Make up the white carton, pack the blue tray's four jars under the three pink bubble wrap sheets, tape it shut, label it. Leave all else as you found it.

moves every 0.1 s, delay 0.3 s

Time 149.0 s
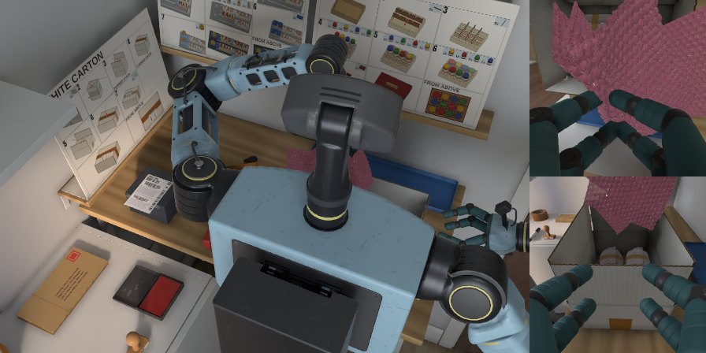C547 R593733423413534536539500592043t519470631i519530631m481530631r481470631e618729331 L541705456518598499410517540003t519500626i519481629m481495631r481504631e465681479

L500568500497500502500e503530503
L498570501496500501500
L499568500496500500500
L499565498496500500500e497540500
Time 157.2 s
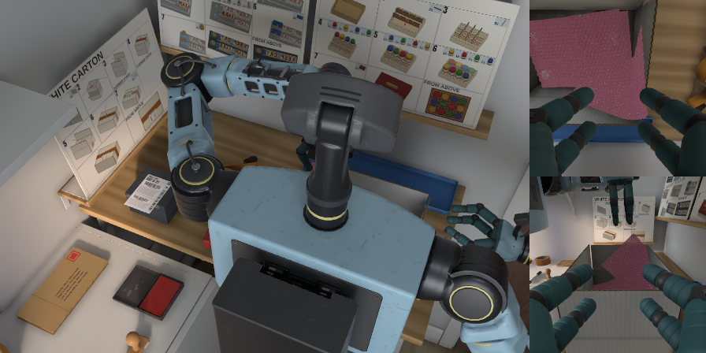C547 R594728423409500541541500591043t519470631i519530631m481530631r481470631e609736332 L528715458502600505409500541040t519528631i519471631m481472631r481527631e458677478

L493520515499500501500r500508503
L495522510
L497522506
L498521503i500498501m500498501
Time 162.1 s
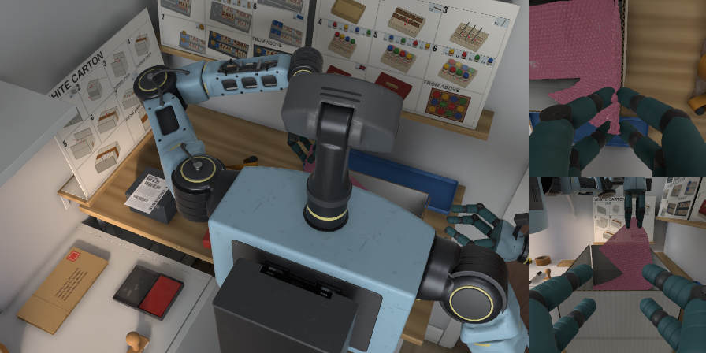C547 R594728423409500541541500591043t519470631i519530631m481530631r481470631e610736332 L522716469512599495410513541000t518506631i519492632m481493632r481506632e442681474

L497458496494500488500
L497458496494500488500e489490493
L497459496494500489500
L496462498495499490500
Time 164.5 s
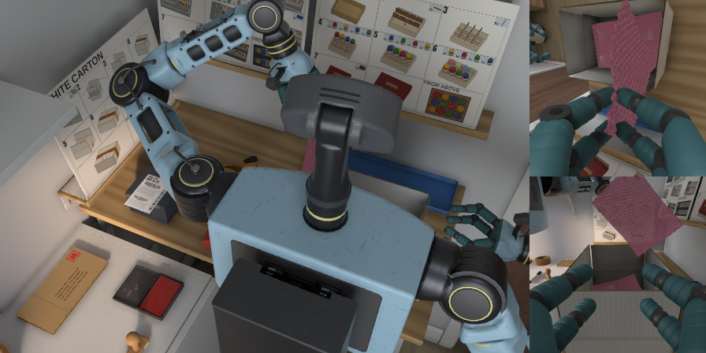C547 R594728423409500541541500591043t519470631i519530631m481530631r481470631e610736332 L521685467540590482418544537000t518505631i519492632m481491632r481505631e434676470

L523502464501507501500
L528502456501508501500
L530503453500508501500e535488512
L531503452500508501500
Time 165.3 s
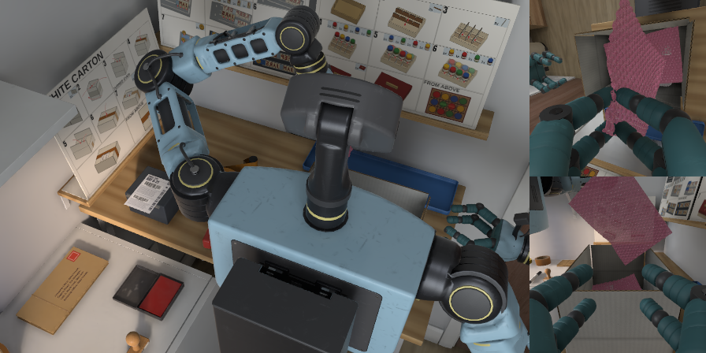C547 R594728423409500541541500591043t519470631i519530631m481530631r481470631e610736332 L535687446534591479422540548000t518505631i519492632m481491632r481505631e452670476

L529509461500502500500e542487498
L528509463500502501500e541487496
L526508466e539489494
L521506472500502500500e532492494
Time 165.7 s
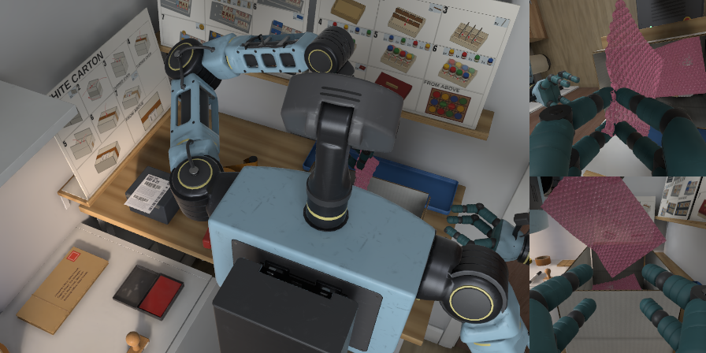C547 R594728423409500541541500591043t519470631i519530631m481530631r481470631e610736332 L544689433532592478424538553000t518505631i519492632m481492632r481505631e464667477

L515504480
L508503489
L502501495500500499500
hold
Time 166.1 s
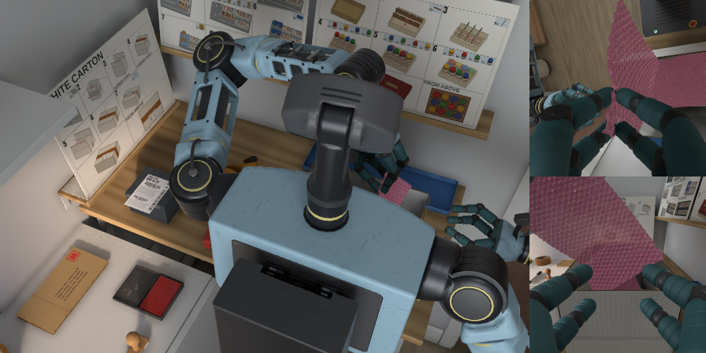C547 R594728423409500541541500591043t519470631i519530631m481530631r481470631e610736332 L554692421530593478425537555000t518505631i519492632m481492632r481505631e478663476

hold
hold
hold
hold
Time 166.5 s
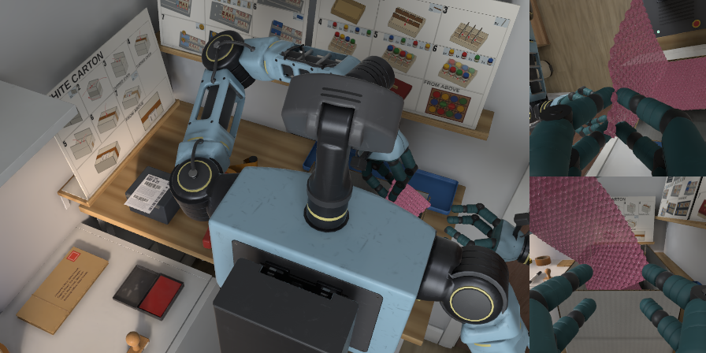C547 R594728423409500541541500591043t519470631i519530631m481530631r481470631e610736332 L556693419530593478425537555000t518505631i519492632m481492632r481505631e481662475

L498499500
hold
hold
L498500500
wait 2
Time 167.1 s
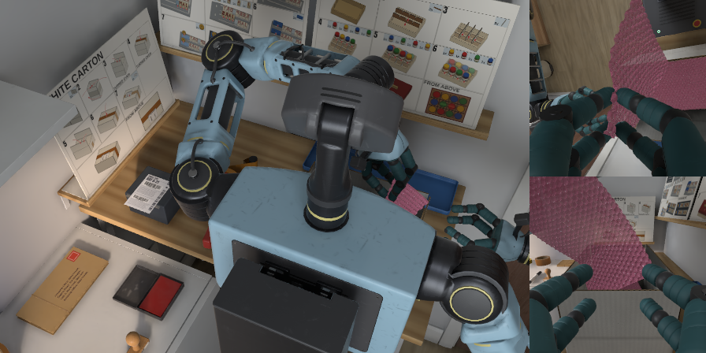C547 R594728423409500541541500591043t519470631i519530631m481530631r481470631e610736332 L556692419530593478425537555000t518505631i519492632m481492632r481505631e480662475

L498502501
L499506503500499500500
L499512506500497500500
L500517508500495500500
L504518507500495500500
L509516504500495500500
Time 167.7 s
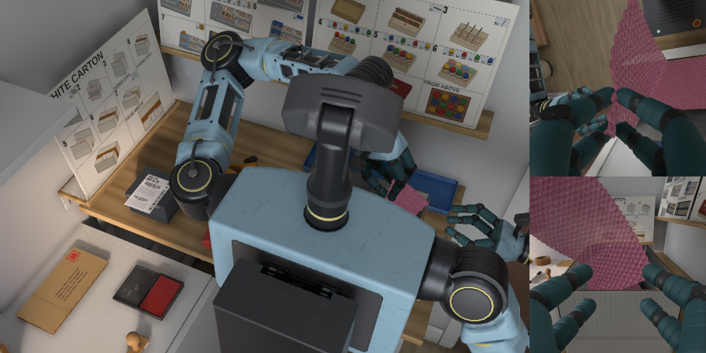C547 R594728423409500541541500591043t519470631i519530631m481530631r481470631e610736332 L556693419530593478425537555000t518505631i519492632m481492632r481505631e480662475

L516512498500495500500
L522508493501496500500
L524507491501497500500
L522507491
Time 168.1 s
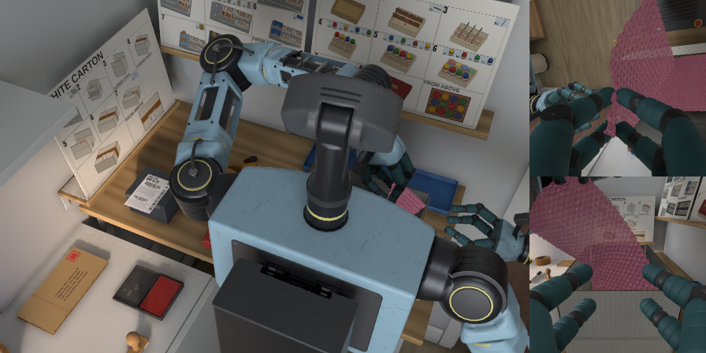C547 R594728423409500541541500591043t519470631i519530631m481530631r481470631e610736332 L558699422531593480422537550000t518505631i519492632m481492632r481505631e480665476

L515511495500500499500
L506514500500502499500
L497516507500505499500e495509504
L490515513500508499500e486511507
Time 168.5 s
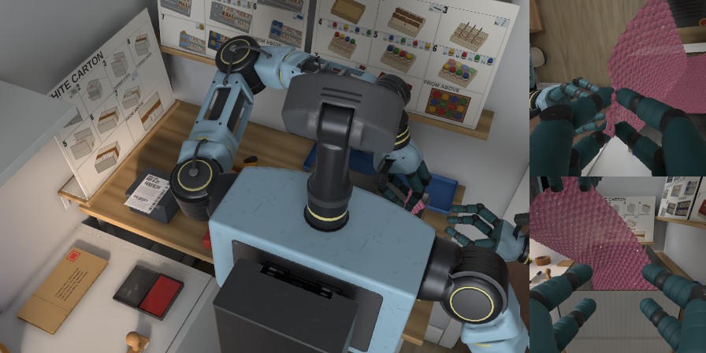C547 R594728423409500541541500591043t519470631i519530631m481530631r481470631e610736332 L566702420531593481420536548000t518505631i519492632m481492632r481505631e488664474

L485513520500511499500
L481511524500513500500
L479511528500514500500
L479511528500514500500
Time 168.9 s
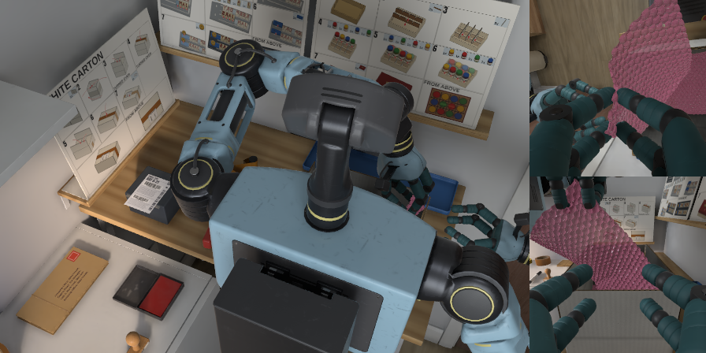C547 R594728423409500541541500591043t519470631i519530631m481530631r481470631e610736332 L567707421531593480423537551000t518505631i519492632m481492632r481505631e487667475

L480512529501514501500
L481512529501513501500
L482514529502512501500
L483515528502512501500
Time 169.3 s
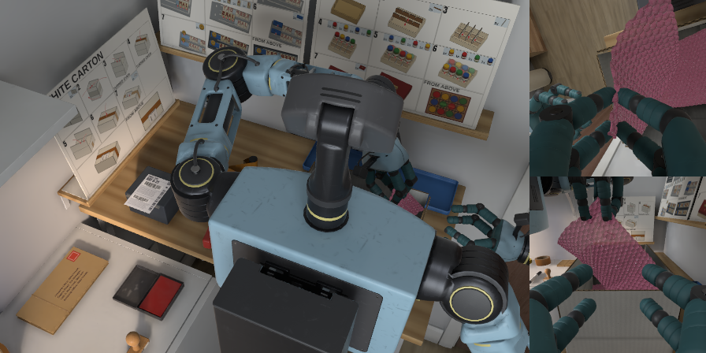C547 R594728423409500541541500591043t519470631i519530631m481530631r481470631e610736332 L560712432527593474433538564000t518505631i519491632m481492632r481505631e476675479

L483516527502511502500
L485515526502511502500
L488512521502508501500
L491508515501506501500
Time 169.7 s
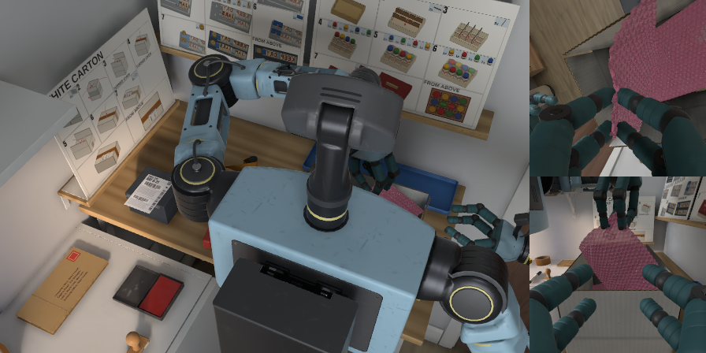C547 R594728423409500541541500591043t519470631i519530631m481530631r481470631e610736332 L555716441523593472442536573000t518505631i519491632m481492632r481505631e470679479

Le495499500
hold
L499500500
hold
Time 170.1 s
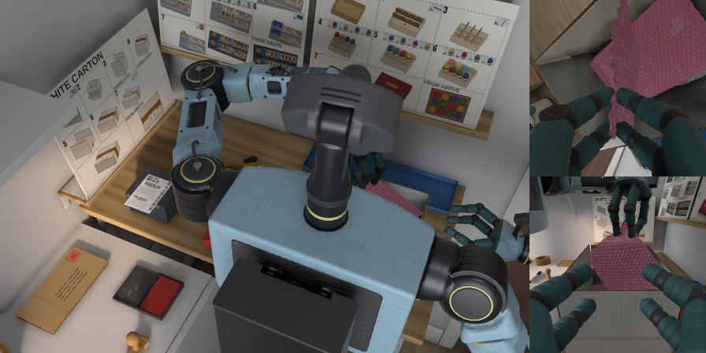C547 R594728423409500541541500591043t519470631i519530631m481530631r481470631e610736332 L550721449519594471450534579000t518505631i519491632m481492632r481505631e466682479

hold
L497503501502501500500
L495508502503502501500
L491515504505504502500
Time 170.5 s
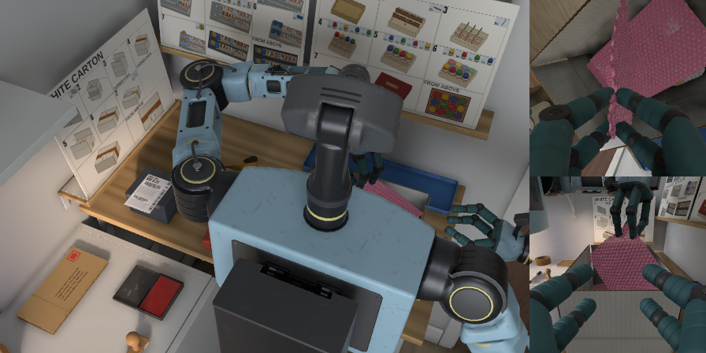C547 R594728423409500541541500591043t519470631i519530631m481530631r481470631e610736332 L550721449518594471450534580000t518505631i519491632m481492632r481505631e466681479

L488522507506505503500
L486527508507506504500
L486529509508506504500
L487530508508505504500
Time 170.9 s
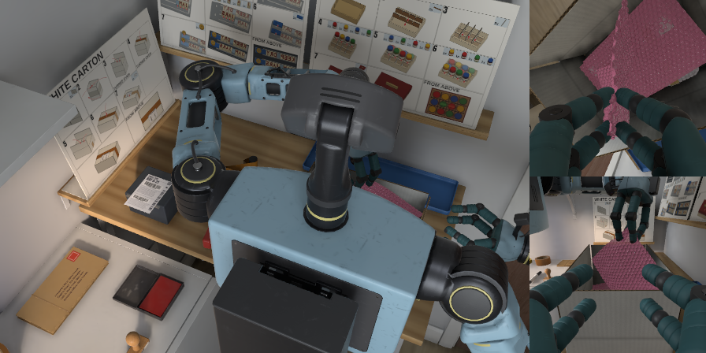C547 R594728423409500541541500591043t519470631i519530631m481530631r481470631e610736332 L548726451515596475453529583000t518505631i519491632m481492632r481504631e465683479

L488530507508504504500
L489530505508503504500
L491529504509503504500
L492529503509502504500e505504500
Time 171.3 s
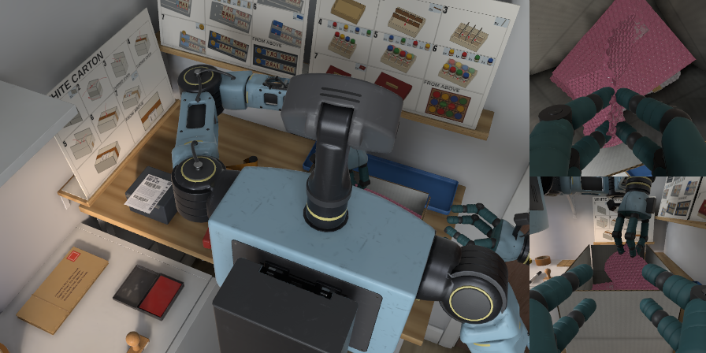C547 R594728423409500541541500591043t519470631i519530631m481530631r481470631e610736332 L544735454510598482457521588000t518505631i519491632m481492632r481504631e464685479

L493529502508502504500e506504500
L493528502508502503500e505504500
L493526502507501503500
L494520502506501502500
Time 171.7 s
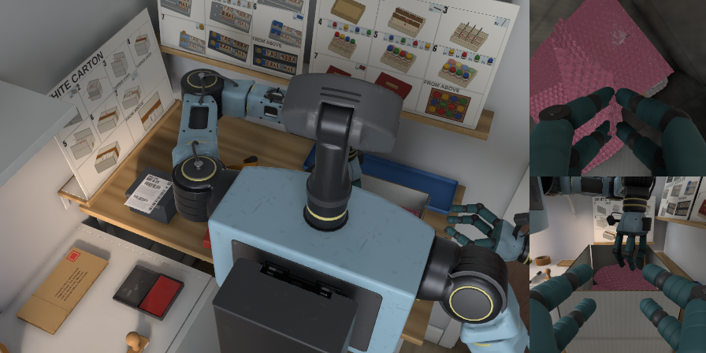C547 R594728423409500541541500591043t519470631i519530631m481530631r481470631e610736332 L541746456504600491459510590000t518505631i519491632m481492632r481504631e464687479

L496514501504501502500r500458461
hold
hold
L499500499
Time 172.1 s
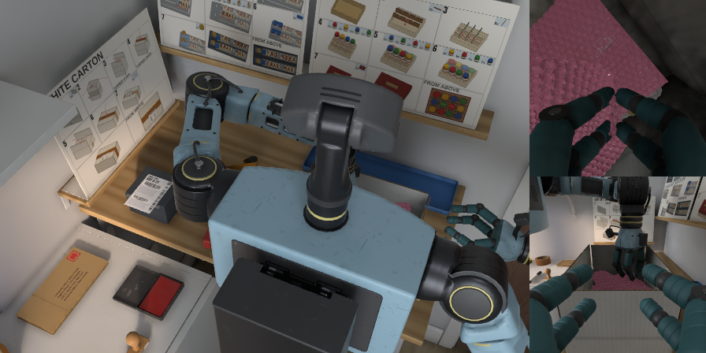C547 R594728423409500541541500591043t519470631i519530631m481530631r481470631e610736332 L539755457500600499460501592000t518505631i519491632m481492632r481504631e466689479

hold
hold
hold
hold
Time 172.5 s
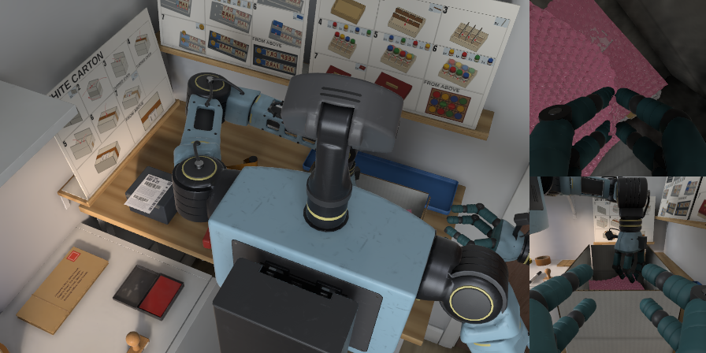C547 R594728423409500541541500591043t519470631i519530631m481530631r481470631e610736332 L539756457500600500460500592000t518505631i519491632m481492632r481504631e466690479

hold
Lt500472482i500543465m500543465r500462468
Lt500500501i500515494m500515494r500490496
Lt500540505i500465504m500464504r500540506
Lt500557501i500444498m500443498r500561500
Lt500557496i500441496m500439494r500564495
Lt500530494i500465494m500464493r500537493
Lt500510497m500487496r500514496
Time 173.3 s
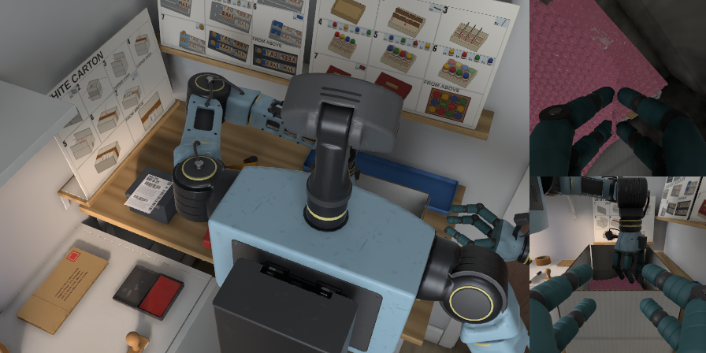C547 R594728423409500541541500591043t519470631i519530631m481530631r481470631e610736332 L539756457500600500460500592028t518525636i519480636m481480636r481519636e466690479

Li500497499
Lr500502499
hold
L499499500r500503498
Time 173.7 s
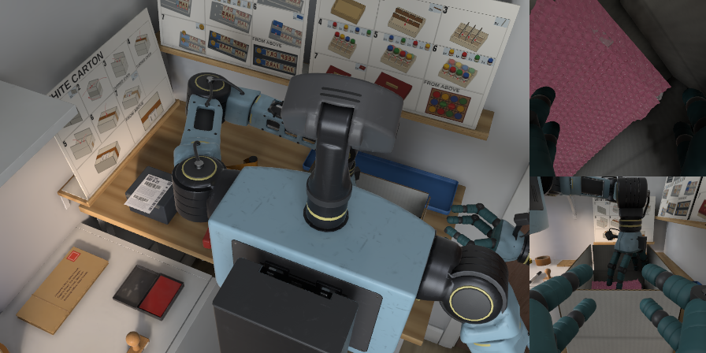C547 R594728423409500541541500591043t519470631i519530631m481530631r481470631e610736332 L539756457500600500460500592112t518567631i519435631m481434631r481565632e466690479

L499498500
L500494498
L501487496
L502480493r500503499
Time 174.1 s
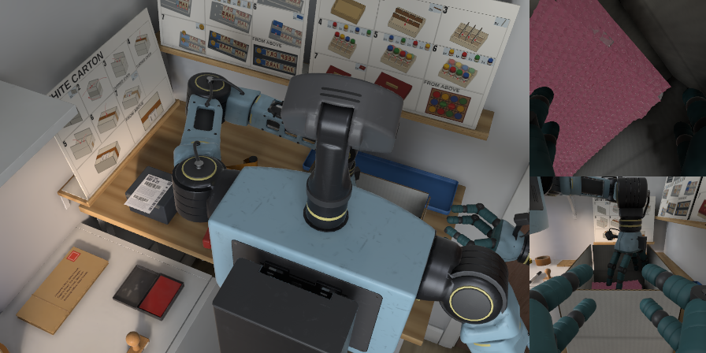C547 R594728423409500541541500591043t519470631i519530631m481530631r481470631e610736332 L539756457500600500460500592112t518566631i519434631m481434631r481565631e466689479

L503473491r500501500
L505465488500499500500r500499501
L508456484500497500500
L511449481500494500500
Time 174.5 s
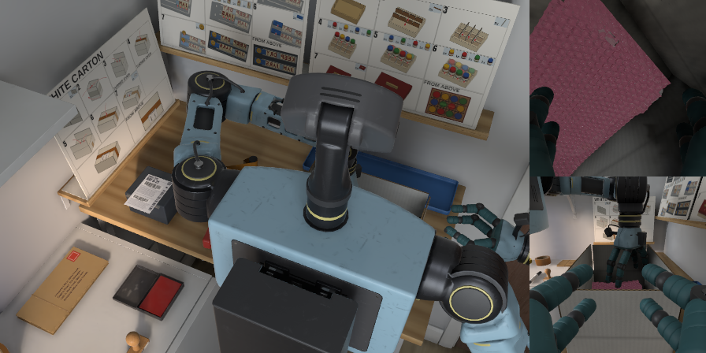C547 R594728423409500541541500591043t519470631i519530631m481530631r481470631e610736332 L539751456500600500460500592112t518566631i519434631m481434631r481568630e467687479

L513444478500492500500e524472497
L513446478500492500500e523471496
L510456481500494500500
L506470487499496500500
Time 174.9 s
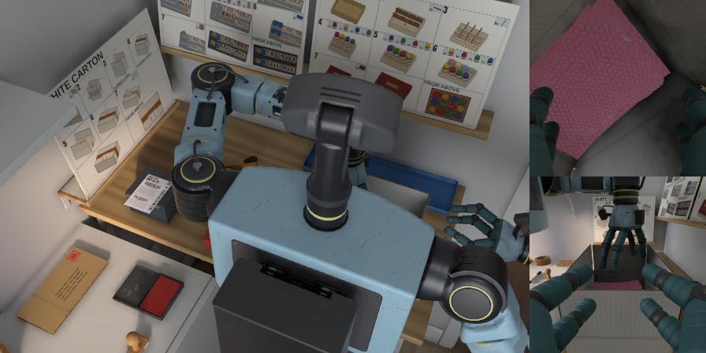C547 R594728423409500541541500591043t519470631i519530631m481530631r481470631e610736332 L543736450500600501456499590112t518566631i519434631m481434631r481567631e473680479

L503485493
hold
L499499500500499500500
hold
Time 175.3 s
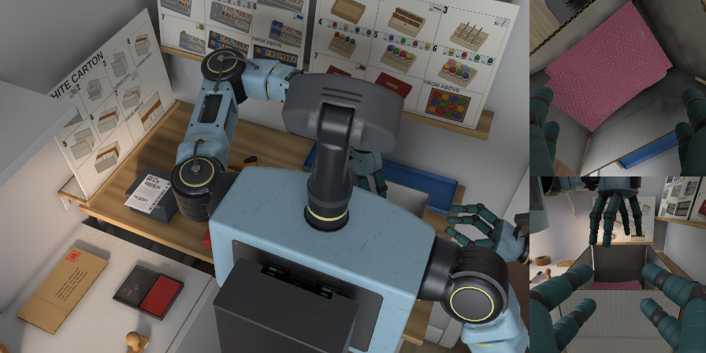C547 R594728423409500541541500591043t519470631i519530631m481530631r481470631e610736332 L546722445500600501450499587112t518566631i519434631m481434631r481566631e478674478

hold
hold
hold
R498499501 B499500500
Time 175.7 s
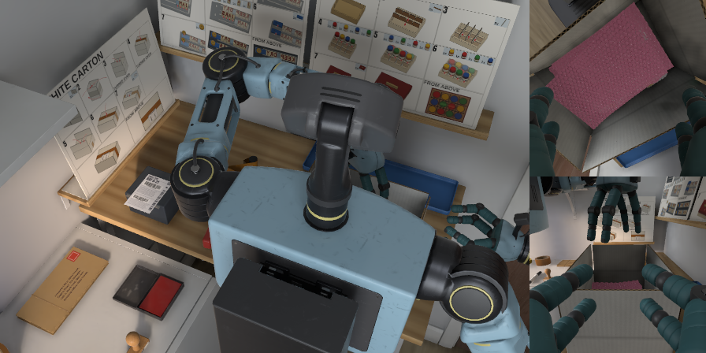C547 R594728423409500541541500591043t519470631i519530631m481530631r481470631e610736332 L547721445500600500449500586112t518566631i519434631m481434631r481566631e479673478

R498499502 L498500502 B498499499
R499499504 L498499503 B497499499
R499500504 L499499504 B496499499
R499500506 L499499506 B495499499
R498500507500499500500 L499500507 B494498498
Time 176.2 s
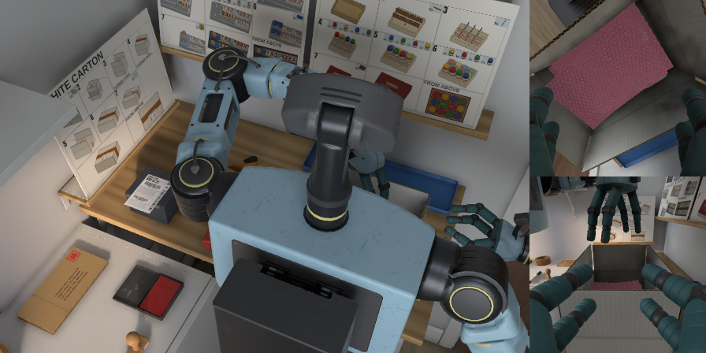C547 R594728423409500541541500591043t519470631i519530631m481530631r481470631e610736332 L547721444500600500449500586112t518566631i519434631m481434631r481566631e479673478

R499499509 L498500508 B493498498
R500499510 L499500509 B492497498
R500499512 L499500511500499500500 B491497498
R499499513 L499499512 B490497498
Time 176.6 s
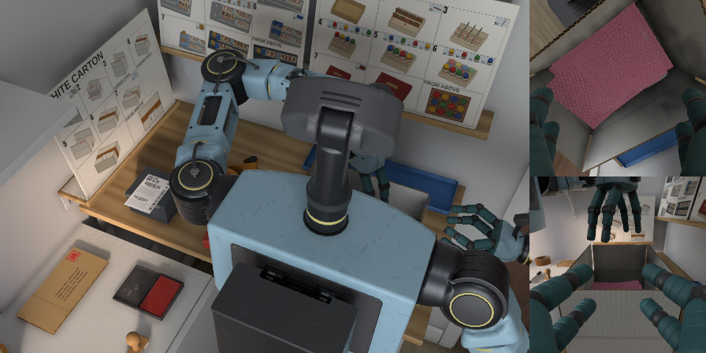C547 R594728423409500541541500591043t519470631i519530631m481530631r481470631e610736332 L547721444500600500449500586112t518566631i519434631m481434631r481566631e478674476

R499500514 L499499513 B489497497
R499499515500499500500 L498499514 B488497497
R500500516 L498500515 B488497497
R500499517 L499500516501499500500 B487496497
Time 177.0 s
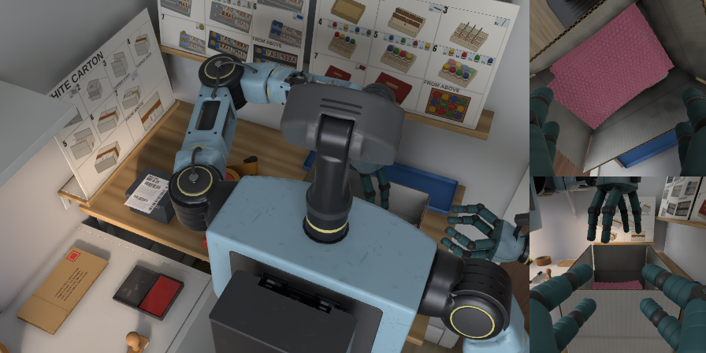C547 R594728423409500541541500591043t519470631i519530631m481530631r481470631e612737331 L547721444500600500449500586112t518566631i519434631m481434631r481566631e476674472

R500500519 L499500517 B486496496
R500499519500500500500 L499499518500499500500 B485496496
R499499519 L499499518500499500500 B485496496
R499499521500499499500 L498499519500499499500 B485495496
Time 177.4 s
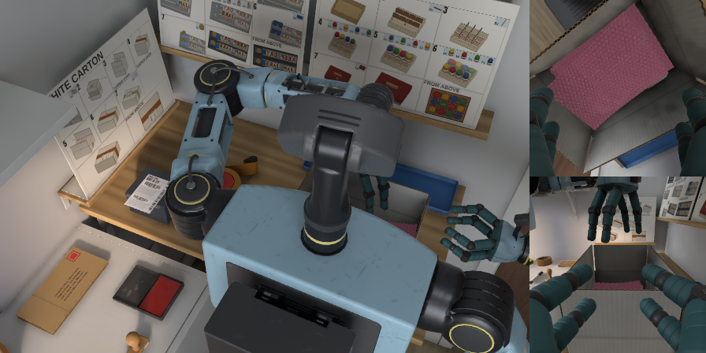C547 R594728423409500541541500591043t519470631i519530631m481530631r481470631e612738331 L547721444500600500450500586112t518566631i519434631m481434631r481566631e475675468

R500499522 L499500520 B484495496
R500500523 L499500521501499500500 B484495496
R500499522500500500500 L499500521501498500500 B483495495
R500499522 L499499521 B483495495
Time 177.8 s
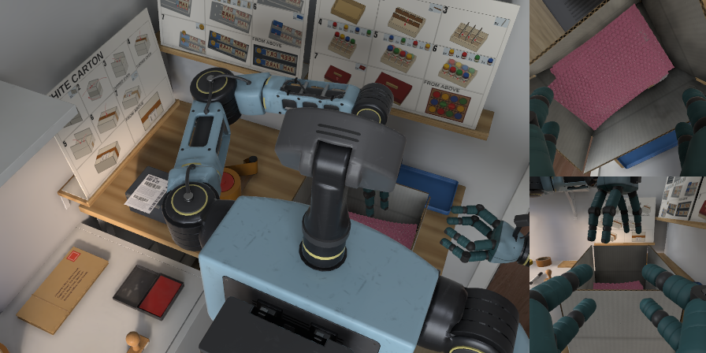C547 R593728423409500541541500591043t519470631i519530631m481530631r481470631e613738331 L547721444500600500450500586112t518566631i519434631m481434631r481566631e473676461

R500499523500499500500 L499499521e497498500 B483495496
R499499523 L499499521500499500500 B483495496
R500499524 L499500522 B483495495
R500499524500500499500 L499500522500499500500 B483495495
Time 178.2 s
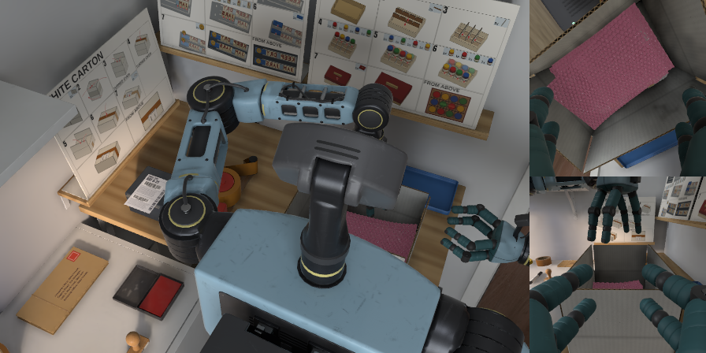C547 R594728422409500541541500591043t519470631i519530631m481530631r481470631e613738330 L547721444500600500449500586112t518566631i519434631m481434631r481566631e472676456

R500499523 L499500521 B483495496
R500500523500499500500 L499499521501499499500 B482495496
R500499523 L499499521501498499500 B483495495
R500499522500499500500 L499499521 B483495495
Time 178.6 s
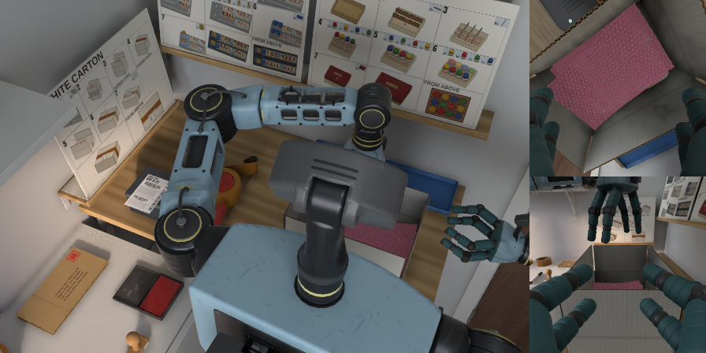C547 R594728423409500541541500591043t519470631i519530631m481530631r481470631e612738331 L547721444500600500450500586112t518566631i519434631m481434631r481566631e471676449

R500499522 L499500521 B484495496
R500500522 L499500520500499500500 B484495496
R500499521500500499500 L499500519 B485496496
R500499521 L499500519 B485496496
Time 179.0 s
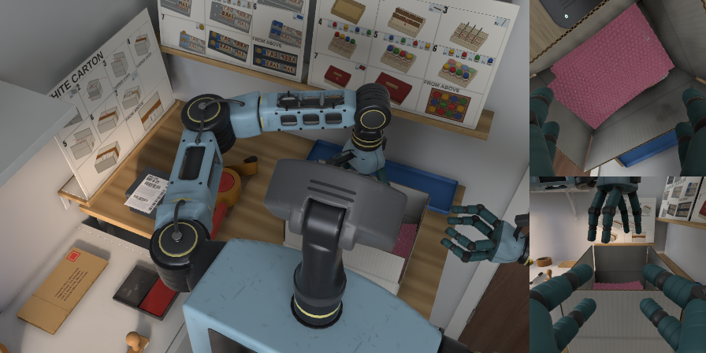C547 R594728422409500541541500591043t519470631i519530631m481530631r481470631e610735331 L547721444500600500449500586112t518566631i519434631m481434631r481566631e471676441

R499499520500499499500 L499499518501499500500 B485496496
R499499519 L499499517 B486496496
R500499517 L499499515501499500500 B487496497
R500499516 L499500515 B488496497
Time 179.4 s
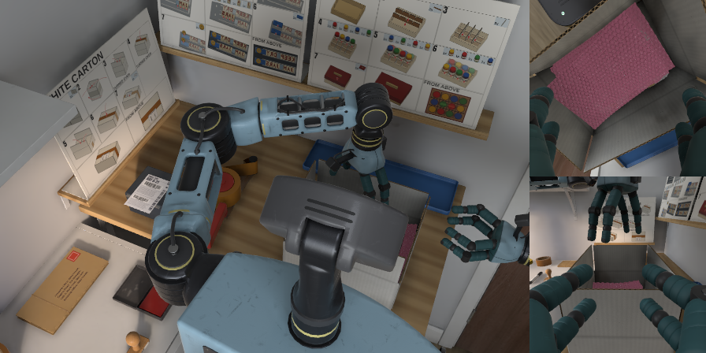C547 R594728423409500541541500591043t519470631i519530631m481530631r481470631e608732332 L547721444500600500450500586112t518566631i519434631m481434631r481566631e471676435

R500499516500500500500 L499500515500499500500 B488496497
R500499514 L499500514 B489497497
R500499513 L499499512 B490497498
R499499512500500499500 L499499510e504497499 B491498498
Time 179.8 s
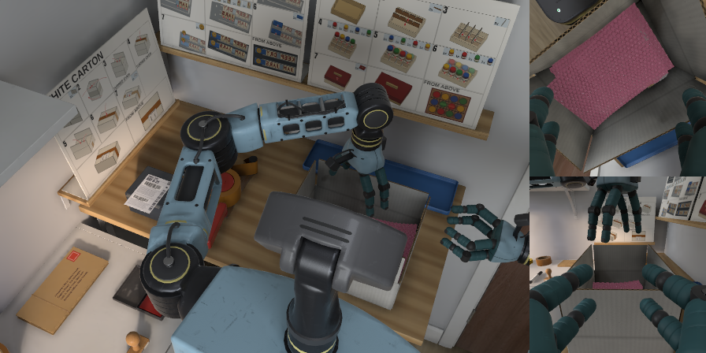C547 R594728423409500541541500591043t519470631i519530631m481530631r481470631e607730332 L547721444500600500450500586112t518566631i519434631m481434631r481566631e472677431

R499499511 L499499510 B492498498
R499499509 L499500508501499500500 B493498498
R499499508500500500500 L499500507 B494498498
R500500506 L500499506 B495498498
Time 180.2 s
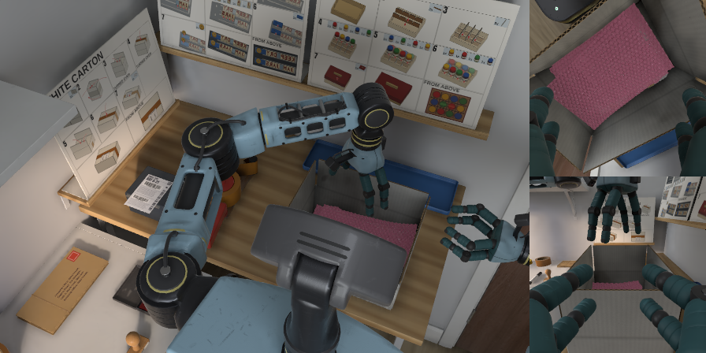C547 R594728423409500541541500591043t519470631i519530631m481530631r481470631e606726333 L547721444500600500450500586112t518566631i519434631m481434631r481566631e472676427

R499499504 L500499505 B496499499
R499499503 L499499503 B497499500
R499499502
L498500501
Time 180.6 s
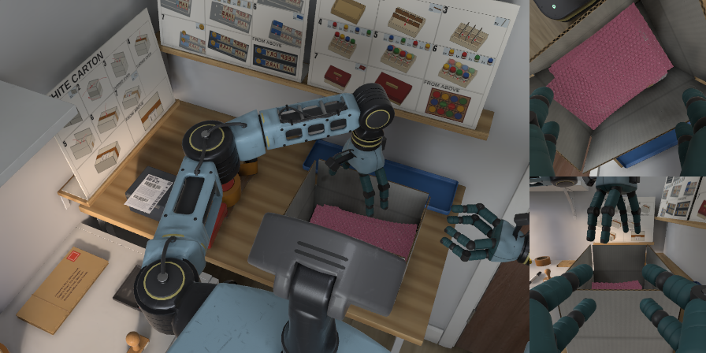C547 R594728423409500541541500591043t519470631i519530631m481530631r481470631e605723334 L547721444500600501449499586112t518566631i519434631m481434631r481566631e473676424

hold
R499499499
hold
hold
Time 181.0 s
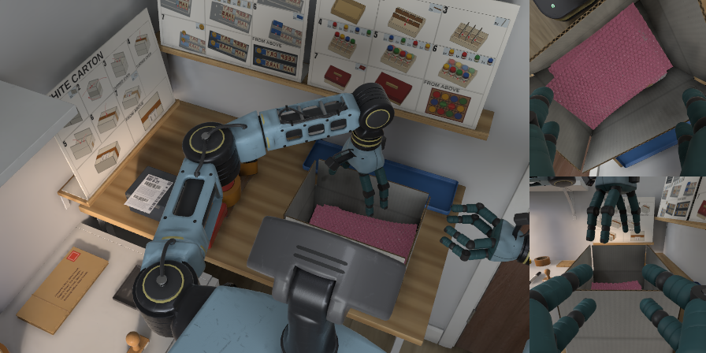C547 R594728423409500542542500591043t519470631i519530631m481530631r481470631e604722335 L547721445500600501449499586112t518566631i519434631m481434631r481566631e473676423

R497502499499500498500t500510500i500490500m500490500r500505500 L494501503499496499500
R494506500498500496500 L488502508497491497500
R490511502497500493500t500505500i500495500m500496500 L477505516495483494500
R487515504496500491500t500503500i500496500m500496500r500505500 L469508522492476492500
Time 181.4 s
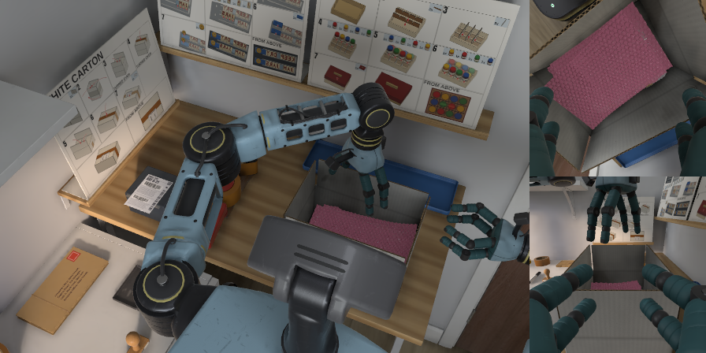C547 R594728424409500542542500591043t519470631i519529631m481529631r481471631e604722334 L547721445500600501449499586112t518566631i519434631m481434631r481566631e473676423

R484519505495501488500i500498500r500504500 L462510527491471490500
R483520506494501488500r500504500 L460511529490469489500
R484518505495501488500t500504499i500494499m500494499r500506499 L465513525491471490500
R486514505496500490500t499500500i500500501m500500501r500502500 L473517519492476491500
